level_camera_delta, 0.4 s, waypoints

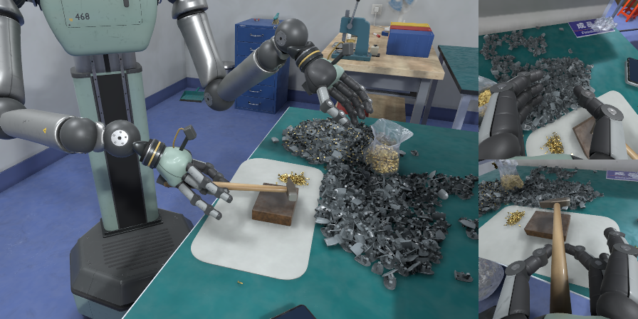R -34 423 668, 88 47 -2, 0 -3 -100, 13, tips 0 -16 145, 23 78 145, 0 15 146, -23 78 145. L 249 286 740, 55 63 -56, -70 -2 -71, 49, tips 0 34 145, 23 -32 147, 0 -33 147, -23 -33 147. Camera 501, 0 47 88, 100 -1 0

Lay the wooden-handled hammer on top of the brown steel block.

R508518527500500498487t500518492i500500500m500473487r500500500 L500500500500500500501t500500500i500500500m500500500r500500500
